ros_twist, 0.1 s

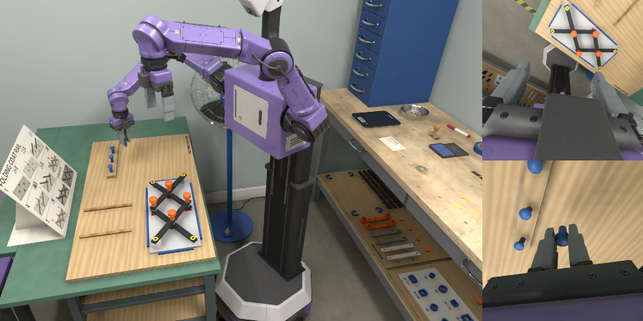R 435 -506 130, 0 0 -100, -99 -12 0, 20. L 521 75 529, 0 0 -100, 0 -100 0, 94. Base. Camera 948 993 1001, -52 -66 -54, -79 61 2

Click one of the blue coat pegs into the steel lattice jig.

right_twist: {linear: {x: 0.001, y: 0.277, z: -0.003}, angular: {x: 0.00, y: 0.00, z: 0.00}}
right_gripper: {position: 0.000}
left_twist: {linear: {x: 0.000, y: 0.000, z: 0.000}, angular: {x: 0.00, y: 0.00, z: 0.00}}
left_gripper: {position: 0.094}
cmd_vel: {linear: {x: 0.000, y: 0.000}, angular: {z: 0.00}}
